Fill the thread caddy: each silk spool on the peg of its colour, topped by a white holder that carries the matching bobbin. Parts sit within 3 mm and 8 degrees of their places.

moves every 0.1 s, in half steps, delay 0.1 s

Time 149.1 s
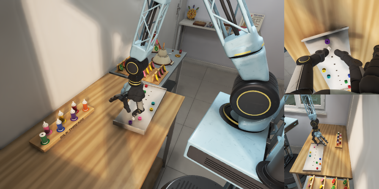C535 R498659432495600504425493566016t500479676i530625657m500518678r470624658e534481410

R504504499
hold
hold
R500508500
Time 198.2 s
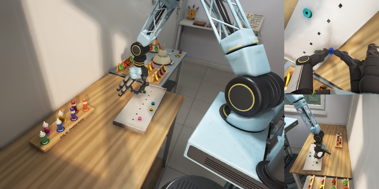C535 R502658487499600499405499470016t500478675i530614666m500517677r470611668e556491450

R443422451
R432444440r500503498
R425470435i500498501r500503498
R420490432i500497502
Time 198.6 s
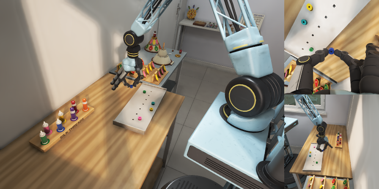C535 R490644476499600500405499470016t500479676i530611668m500517677r470608670e553485439

R420498432
R420500432i500496502
R420500432
R421500430
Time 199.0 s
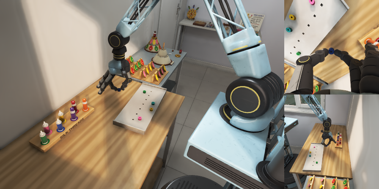C535 R472643462499600499405499470016t500479676i530606671m500517677r470610669e542487433

R422498432i500497502
R422500432i500496502
R422500432
R422500432
